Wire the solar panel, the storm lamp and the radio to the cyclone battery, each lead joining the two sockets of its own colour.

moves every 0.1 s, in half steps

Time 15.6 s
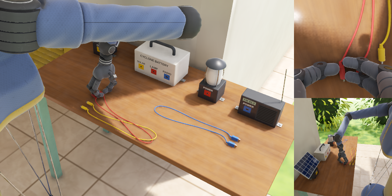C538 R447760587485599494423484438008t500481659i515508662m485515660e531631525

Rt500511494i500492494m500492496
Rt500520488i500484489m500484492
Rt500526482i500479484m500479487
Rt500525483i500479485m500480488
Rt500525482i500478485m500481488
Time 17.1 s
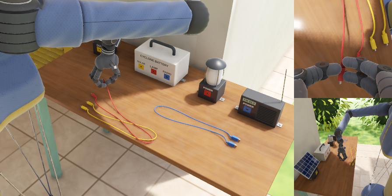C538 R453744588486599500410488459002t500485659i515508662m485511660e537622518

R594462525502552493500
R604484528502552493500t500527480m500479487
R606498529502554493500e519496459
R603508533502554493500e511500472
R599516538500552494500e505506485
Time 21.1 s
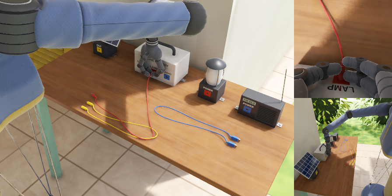C538 R508751617500600499414500551002t500486660i515508663m485511661e535624522

hold
R505494515
R504494511
R500494506
R499496503e501494502
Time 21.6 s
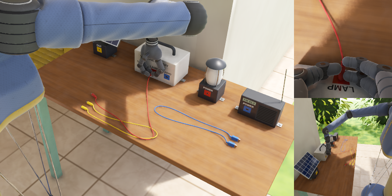C538 R508751617500600500414500551002t500485660i515508663m485511661e535624521

R496496501
R496496501
R496496499
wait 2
Rt500525481i500477483m500480486
Rt500513491i500491491m500492493
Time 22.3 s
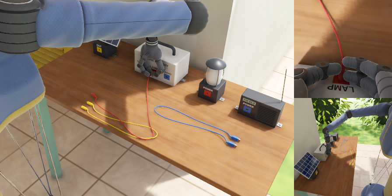C538 R508751617500600500414500551002t500485660i515508663m485511661e535623521

Rt500497498i500508496m500505497
Rt500491500i500514497m500510499
Rt500490500i500513498m500511500
Rt500492499
Rt500498499i500503500m500503500
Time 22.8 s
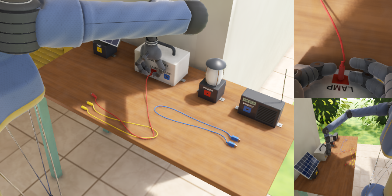C538 R508751617500600500414500551024t500476659i515522660m485522660e535623521

hold
R497490497
R493478492
R484460478
R470444460
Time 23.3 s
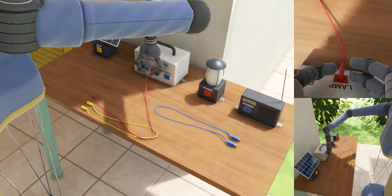C538 R506745614500600500414500551023t500477659i515522660m485522660e537621519

R454442444500492500500
R437456432500480500500e519470472
R420474431498466501500e510456492
R407486443498458501500e500460511
R396496453498454501500e491482522
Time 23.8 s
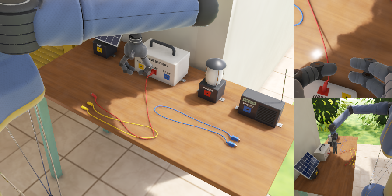C538 R487737598501600501404500527023t500477659i515522660m485522660e541612514

R391502459498452501500
R395502462498454501500
R395502462498454501500
R392504461498454501500e473510544
R393510463498452501500e470514547
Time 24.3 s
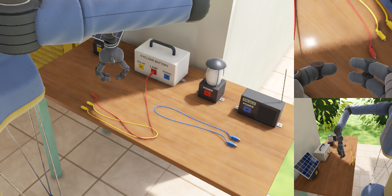C538 R459739588501600500401501485023t500477659i515522660m485522660e536613523

R400518466498454501500e468516548
R410528469498454501500
R425530474500454500500
R441532479501454502500
R458526485501458502500
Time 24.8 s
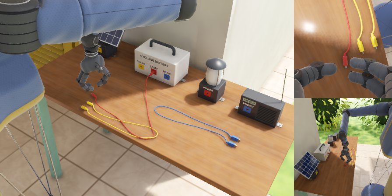C538 R440747582500600500416500446023t500477659i515522660m485522660e527618535

R473518491500468500500
R485508495500480500500
R493502498
hold
hold
hold
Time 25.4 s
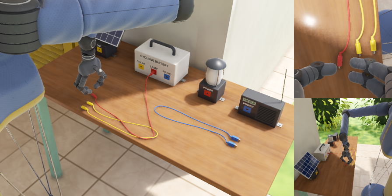C538 R437749581500600500424500436023t500477659i515522660m485522660e525620537

hold
R500506500498500505500t500503499
R503518501496500508500t500505498i500497499m500497499
R508534499495502510500t500503500i500499500m500499500
R510546498496502512500t500504499i500497499m500497499e517530466
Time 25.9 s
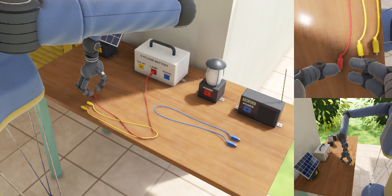C538 R438754581494600498423494436018t500480658i515521659m485521659e527624534

R508542499496502512500t500507497i500495498m500494498e516526469
R504528501497502510500i500494498e513524472
R500518500498502507500t500496502i500501501m500501501e508520480
R496512501i500503502
R496506499t500491504
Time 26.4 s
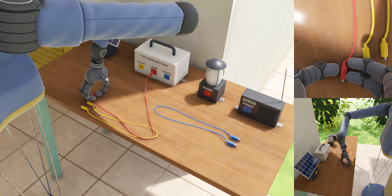C538 R439761581488599496423488437016t500481658i515518659m485519659e529629529

Rt500497501
Rt500498501
Ri500502502
Rt500498501i500503502
Ri500503502
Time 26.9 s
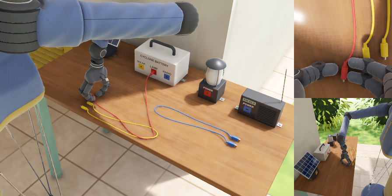C538 R439761581488599496423488437018t500479658i515519659m485520660e529629529

Rt500498502i500503502
R497498499t500504501i500496501m500496500
R497496499t500505501
R499494498t500505500i500495500m500495500
Rt500504500i500495500m500495500
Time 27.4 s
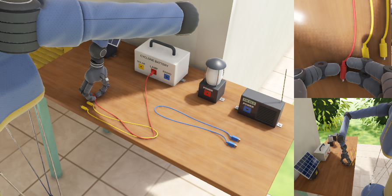C538 R440760581488599496423488437010t500483659i515515660m485516660e530629529

Rt500503500i500495500
Rt500503500i500495500m500495500
Rt500498500i500494500m500500501
Ri500494499
Ri500493499m500501500
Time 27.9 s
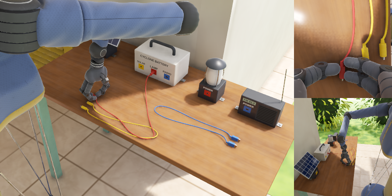C538 R440760581488599496423488437007t500483659i515510661m485513661e530628529

Ri500493499
Ri500494499
Rt500505498i500496498m500496498
hold
Ri500497497
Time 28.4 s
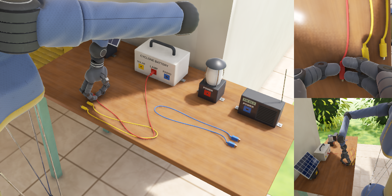C538 R440760581488599496423488437006t500483659i515508661m485513661e530628529

Rt500505498i500496497m500496498
Ri500495497m500495498
Rt500506497
Ri500494497
Rt500507496i500494496m500494497
